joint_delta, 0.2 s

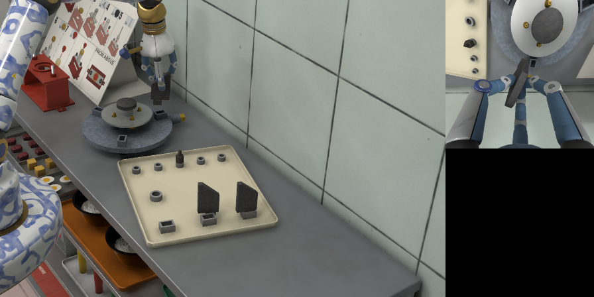R joints -30 44 -26 70 16 64 -45, 637 135 166, 12 -4 -99, 64 76 5, 6, tips 0 -16 147, 7 6 144, -6 6 144. Torso joints 527. Base. Camera -466 -1195 1040, 60 60 -53, 72 -69 4

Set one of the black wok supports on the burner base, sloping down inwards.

R512554547418467495368501t500526484i494482491m505482492 B500500500
